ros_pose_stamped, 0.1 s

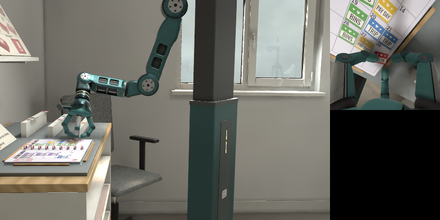R 342 308 888, 5 15 -99, 66 -75 -8, 34, tips 0 -25 137, 22 13 136, -22 13 136. Base. Camera -799 1478 1205, 52 -84 -12, -85 -53 2
pose: {position: {x: 0.3419, y: 0.3079, z: 0.8881}, orientation: {x: -0.934, y: -0.349, z: -0.050, w: 0.060}}
gripper: {position: 0.0341}
thumb: {thumb_x: 0.0000, thumb_y: -0.0255, thumb_z: 0.1367}
index: {index_x: 0.0218, index_y: 0.0126, index_z: 0.1364}
middle: {middle_x: -0.0219, middle_y: 0.0127, middle_z: 0.1361}
base: {forward: 0.0000, left: 0.0000, turn_left: 0.000}

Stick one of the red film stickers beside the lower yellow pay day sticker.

pose: {position: {x: 0.3428, y: 0.3085, z: 0.8860}, orientation: {x: -0.934, y: -0.348, z: -0.050, w: 0.060}}
gripper: {position: 0.0342}
thumb: {thumb_x: 0.0000, thumb_y: -0.0256, thumb_z: 0.1367}
index: {index_x: 0.0214, index_y: 0.0122, index_z: 0.1366}
middle: {middle_x: -0.0213, middle_y: 0.0127, middle_z: 0.1364}
